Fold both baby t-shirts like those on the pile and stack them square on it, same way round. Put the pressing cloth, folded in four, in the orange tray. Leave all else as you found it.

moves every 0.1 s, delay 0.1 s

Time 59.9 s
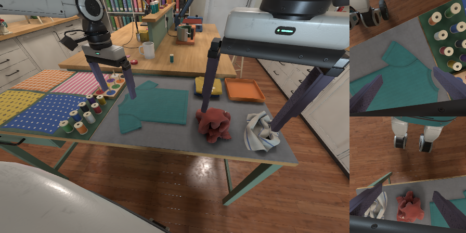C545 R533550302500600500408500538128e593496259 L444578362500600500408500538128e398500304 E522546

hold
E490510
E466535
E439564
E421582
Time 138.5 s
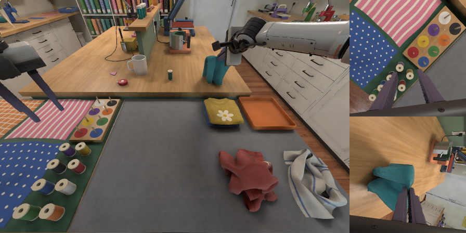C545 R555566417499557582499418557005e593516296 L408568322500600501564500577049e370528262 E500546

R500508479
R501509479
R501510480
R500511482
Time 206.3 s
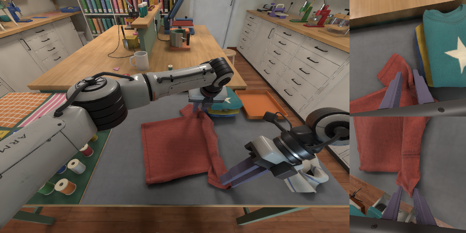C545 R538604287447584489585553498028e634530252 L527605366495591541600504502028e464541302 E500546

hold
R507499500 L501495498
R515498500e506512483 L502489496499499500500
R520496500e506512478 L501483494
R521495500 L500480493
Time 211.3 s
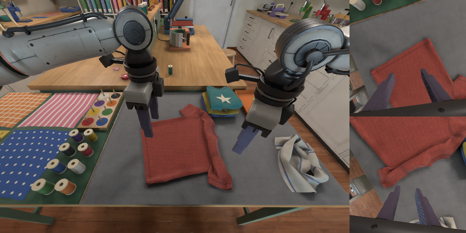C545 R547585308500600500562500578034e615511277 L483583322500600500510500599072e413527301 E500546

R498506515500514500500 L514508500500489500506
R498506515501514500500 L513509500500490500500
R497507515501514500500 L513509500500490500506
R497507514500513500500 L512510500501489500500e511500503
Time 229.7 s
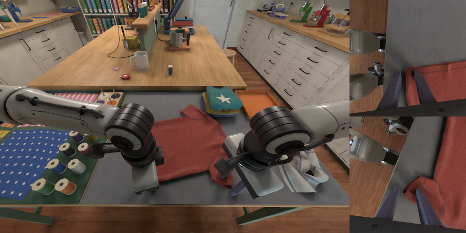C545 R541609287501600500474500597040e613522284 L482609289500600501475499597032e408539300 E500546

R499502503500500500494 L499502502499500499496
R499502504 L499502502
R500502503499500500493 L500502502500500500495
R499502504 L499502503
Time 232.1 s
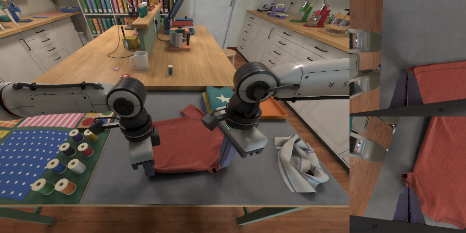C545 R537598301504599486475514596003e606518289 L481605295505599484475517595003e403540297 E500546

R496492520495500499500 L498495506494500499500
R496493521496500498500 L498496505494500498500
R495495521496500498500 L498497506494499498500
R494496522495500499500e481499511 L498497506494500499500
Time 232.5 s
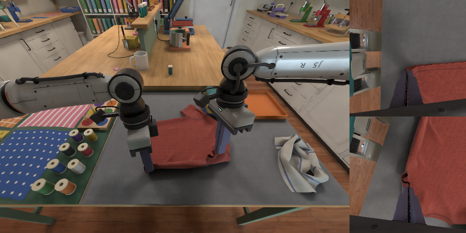C545 R535595310506598479475522594003e599519294 L480603298507596474475527593003e402541297 E500546

R495498522495500499500 L499498506494500499500
R495499522496500499500 L499499506494500499500
R495502522496500499500 L498500506494500498500
R495503521495500498500 L498500506494500498500
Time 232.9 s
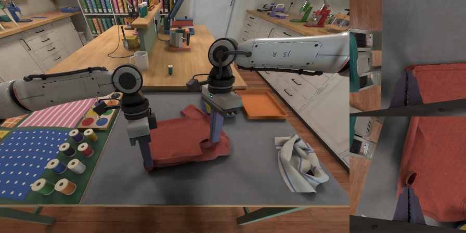C545 R533595320507596471476530592003e590520298 L479602300509593465476536590003e402542297 E500546

R495505520495500498500 L498501506494500499500
R496507519496500499500 L499502506494500499500
R496508518496500499500 L499503505494500498500
R496509517496500498500 L498503505494500498500
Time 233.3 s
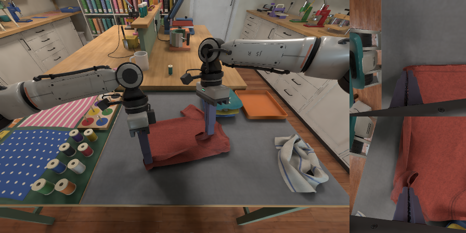C545 R531597329509593464476537590003e580524303 L478603303511589457477545586003e404544297 E500546

R496511515496500498500 L498504505494500499500
R497512514496500499500 L499504504494500499500
R498512511496500499500 L500505503495500499500
R499511508496500499500 L500504502496499499500
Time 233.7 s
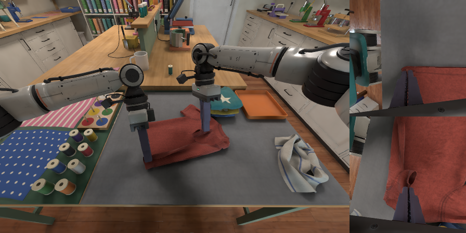C545 R530602334511590458477544587003e570530306 L478604304513585449478553582003e406547298 E500546

R499510505497500499500 L499504501496500499500
R499508503 L499503501497500499500
hold
hold
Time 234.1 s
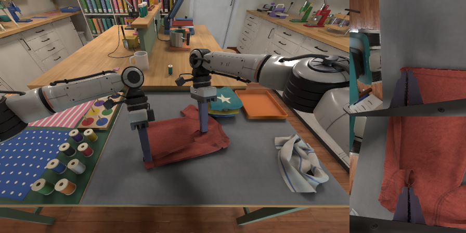C545 R529605336512589455478546586003e565533306 L478606305514582445479557579003e407549298 E500546

R500500500
R500500500499500500500
hold
hold
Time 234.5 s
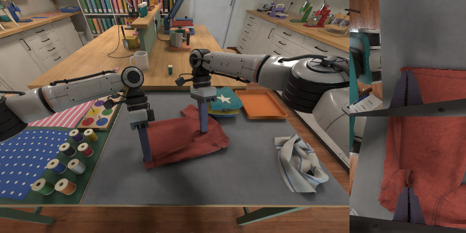C545 R529605336512588455478547585003e565534306 L478606305514582445479557580003e407548298 E500546

R500500501500500500510 L500499501500500500506
R500499502500500500516 L500498501499500500515
R500498502 L500498502
R500498501500500499525 L500498502500500500523
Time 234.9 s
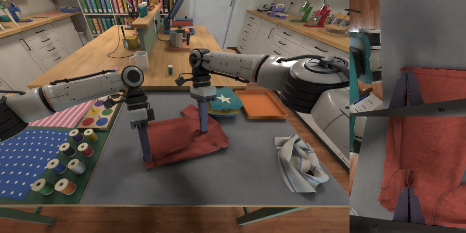C545 R529605337512588455478547585003e564534306 L478605305514582445479557579018e407548298 E500546

R500498501 L500497501500500500500
R500498501 L499497501
R500499501
hold
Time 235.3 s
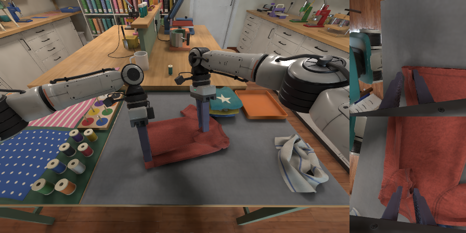C545 R529604337512588455478547586028e563533307 L478604306515582445479557579028e407548298 E500546

hold
R499500502502499501500 L499500503502500500500
R499500505504499501500 L499499507504500501500
R499499509506500502500 L498498511507500502500e499489501
R497499511507500502500 L497499514509500502500
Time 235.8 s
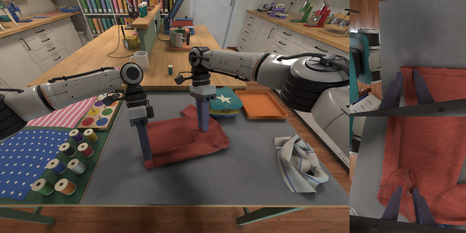C545 R529604339512590458477543587028e565532306 L477604308514584448478554581028e407546299 E500546

R497498512507500502500 L496498515510500502500
R496498512507500502503 L496498514509500503503
R496497513508500503500 L496497514510500503500
R496497513508500503504 L496497514510501502500
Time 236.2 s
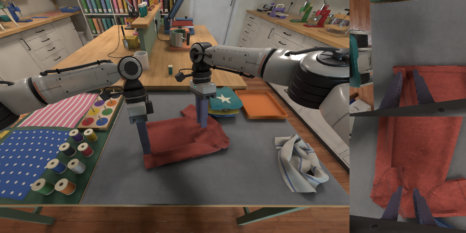C545 R527603344509594468475533591028e567529306 L475603314510591461476541588028e406542299 E500546

R495496514508500502500 L495496514510500502500
R495496514508500502503 L494496514509500503500
R495495514508500502500 L494495514509500503500
R495494515508500502503 L495495513510500502503
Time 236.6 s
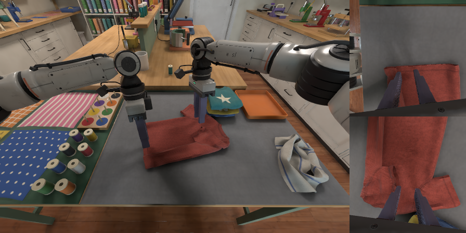C545 R525601350505598480474521594035e569527305 L473601320506596475475526593031e405538298 E500546

R494492515508500502500 L494495513510500502500
R494492515507500503503 L493494513510500503500
R493491516507500503500e500491498 L493493513509500503500
R493490516508500502500 L493493512509500502500
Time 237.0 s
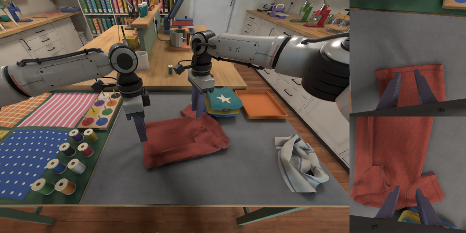C545 R523598357502600491474509596041e570524305 L470598326503599490475511596034e402535297 E500546

R494491513506500501500 L494494509508500502500
R496494509504500501500 L497496506505500501503
R498497505 L499498504503500501500
hold
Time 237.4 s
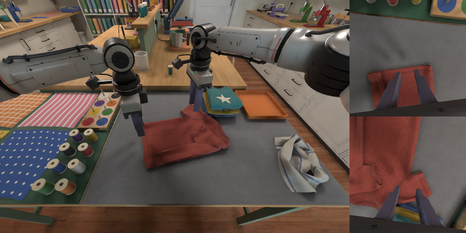C545 R520595362500600499474501596041e569522305 L468596330501600499475501597034e401534296 E500546

hold
hold
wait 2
B504500500
B516500500
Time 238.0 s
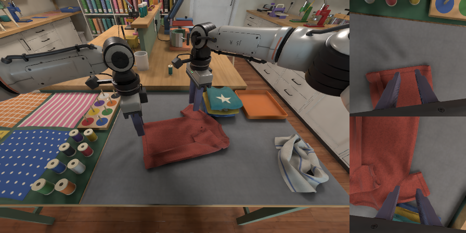C545 R520595362500600500474500596041e569522305 L468596330500600500475500597037e401534297 E500546

B530500500
R500502503500500500500 B537500500
B531500500
B516500500
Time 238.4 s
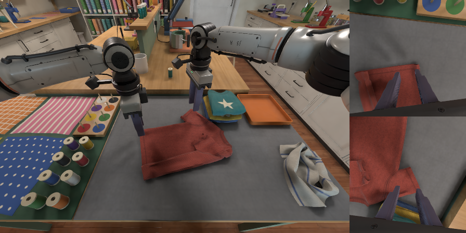C545 R520595362500600500474500596041e569522305 L468596330500600500475500597037e401534297 E500546

hold
hold
hold
hold
